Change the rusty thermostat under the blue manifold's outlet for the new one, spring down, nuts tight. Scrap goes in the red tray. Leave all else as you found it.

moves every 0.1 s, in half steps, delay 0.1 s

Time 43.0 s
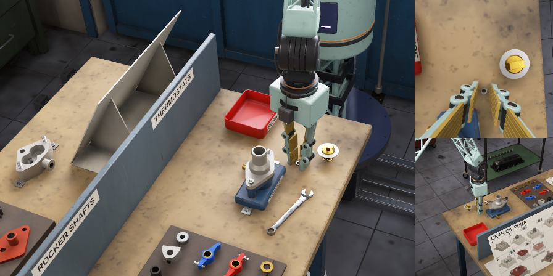C543 R532819564500600500575500434024e545633623

R484406484500542500500
R475390477500562500500
R468386469501576498500
R462388463501582498500
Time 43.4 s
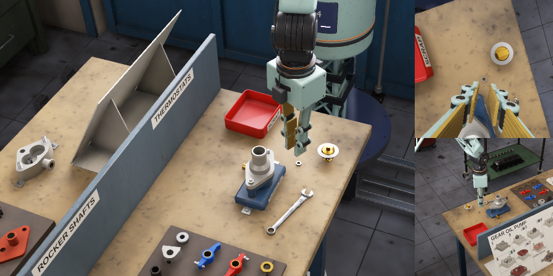C543 R529801561500600499555500417022e546622631

R459392458501584498500
R454396457502584501500
R448400453502584501500
R445412446500582500500
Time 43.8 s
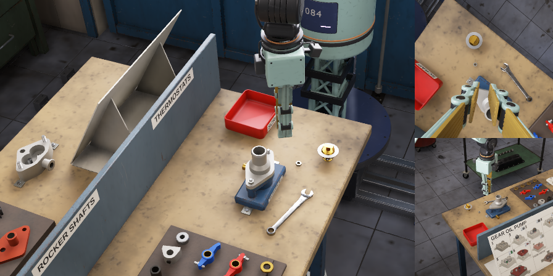C543 R521778554500600500499500400022e544615639

R440426442500582500500
R444456448500582500500
R452488453499582502500
R460524459499582502500
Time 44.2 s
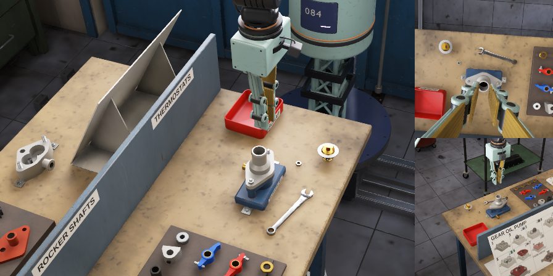C543 R509762543501600500443501418022e539617639

R466552466499582502500
R470586473499584502500
R480610480499580502500
R488622486498558503500
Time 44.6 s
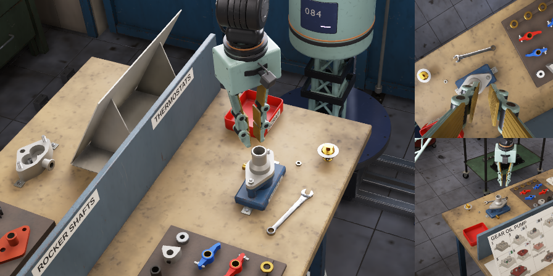C543 R502772536501600501407501464022e534627631

R495620494496534502500
R498598499496516502500
R500574500
R503546500
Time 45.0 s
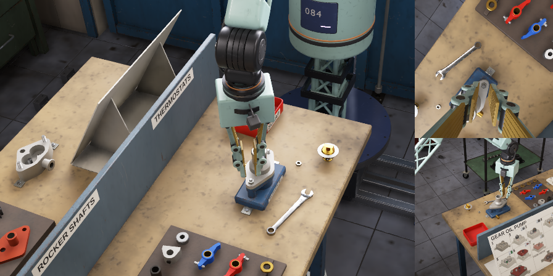C543 R500792534501600501400501493021e530639622

R502526501497498500486
R500510500
hold
hold
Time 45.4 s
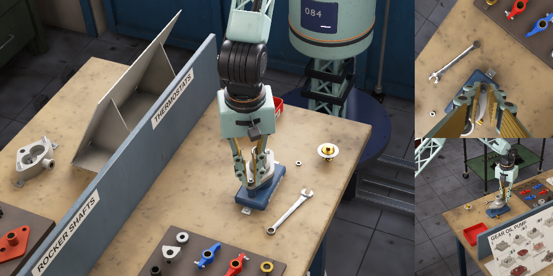C543 R500801534500600500400500493013e530642620

hold
hold
R500500500500466500500
R500500500500432500500
R500500500500416500500
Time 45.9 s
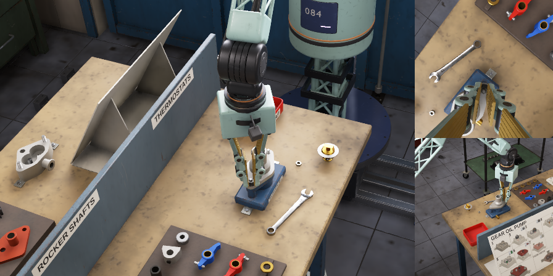C543 R500801534500600500401500485012e530642620

R500500500502414501500
R500500500500414503500
R500500500499414502500
R500500500498414499500
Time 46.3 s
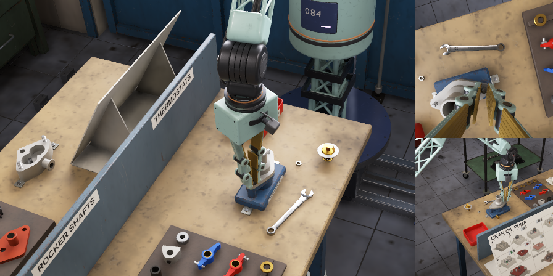C543 R500801534500600500428500431012e530642620

R500500500501414498500
R500500500502414501500
R500500500500414503500
R500500500500414500500
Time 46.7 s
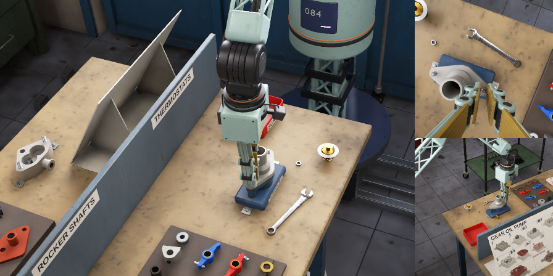C543 R500801534500600500482500402012e530642620

R500500500501414498500
R500500500500414500500
R500500500499414502500
R500500500499416502500
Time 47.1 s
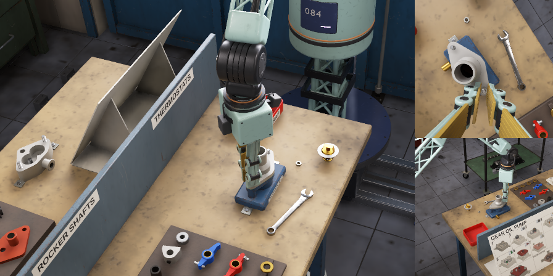C543 R500801534501600500535500406012e530642620

R500500500501416498500
R500500500500414500500
R500500500502414501500
R500500500500414503500
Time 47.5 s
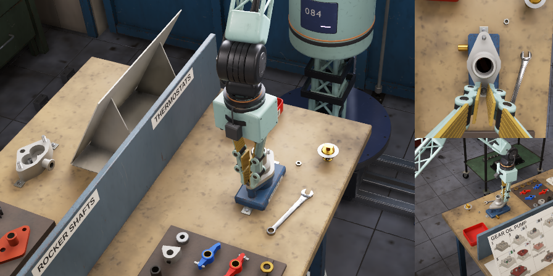C543 R500801534501600500587499451012e530642620

R500500500500414500500
R500500500498414499500
R500500500500416500500
R500500500502416501500
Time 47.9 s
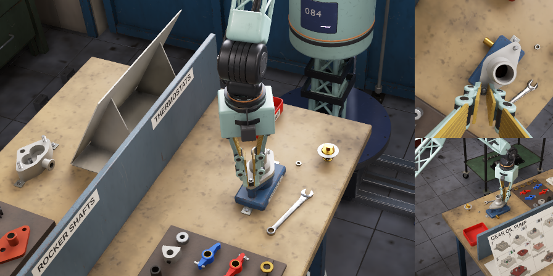C543 R500801534501600499599500511012e530642620

R500500500502414501500
R500500500500414500500
R500500500498414499500
R500500500500414500500
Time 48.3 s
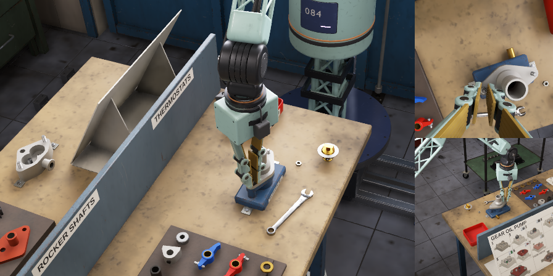C543 R500801534500600500575500566012e530642620

R500500500500414500500
R500500500499414502500
R500500500500414500500
R500500500500414500500
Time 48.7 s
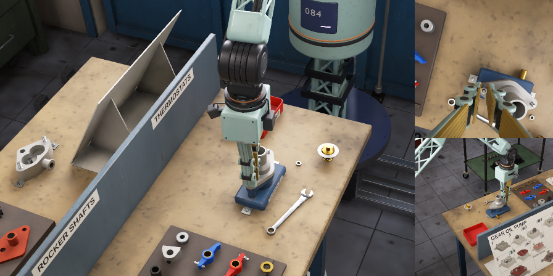C543 R500801534500600500522500597012e530642620

R500500500500414500500
R500500500499414502500
R500500500500414500500
R500500500500414500500
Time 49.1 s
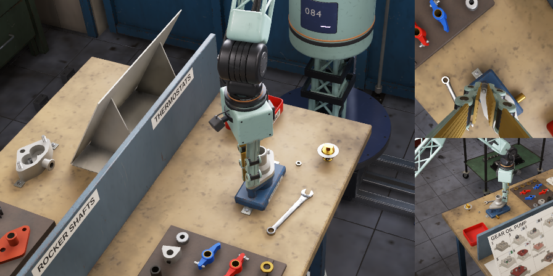C543 R500801534500600500461500592012e530641620

R500500500500416500510
R500500500500436500508
R500500500500468500500
hold
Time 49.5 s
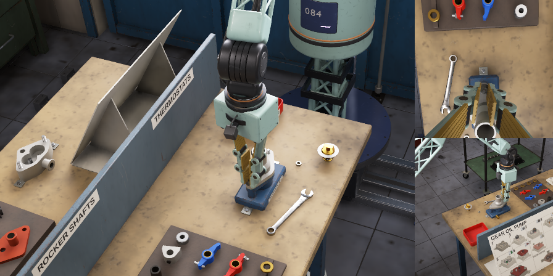C543 R501801534500600500420500560015e530642620

R500500500
R498500499502522501500
R498500499506554499500
R501498498506578499500
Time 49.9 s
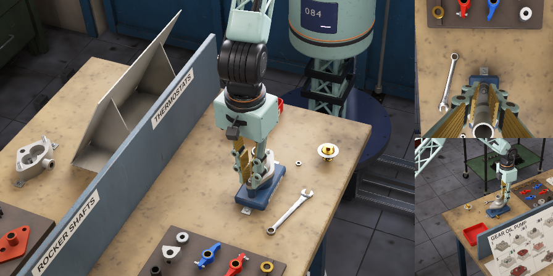C543 R500801534500600500419500558020e530642620

R500500497507584500500
R500498500507584500500
R498500499507582500500
R500500500506584502500
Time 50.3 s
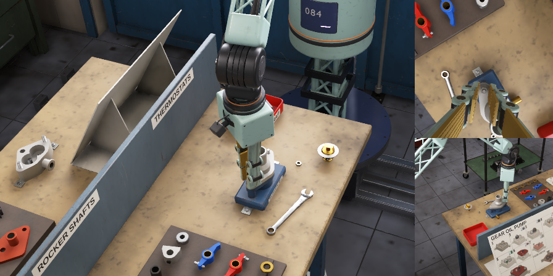C543 R500801534502600504463496593020e529644619

R500500500505586503500
R500500500504586505500
R500500500502586504500
R500500500501586506500
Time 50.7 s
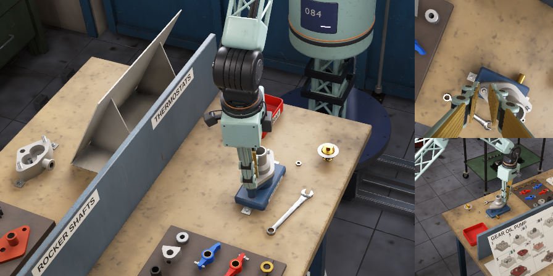C543 R500801534503600507524493597020e529646618

R500500500503586507500
R500498500504586505500
R501500498504586505500
R499500502504586505500
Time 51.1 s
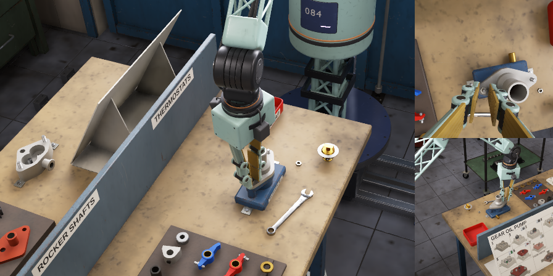C543 R500801534503600506576494565020e529646618

R500500500501584506500
R500500500501584506500
R500500500504586505500
R500500500504586505500
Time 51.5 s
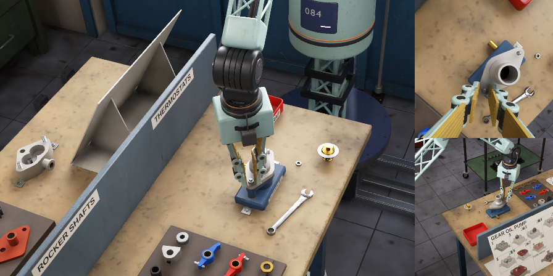C543 R500801534503600506599496516020e529646618

R500500500504586505500
R502500501501586506500
R500500500501586506500
R500500500504586505500
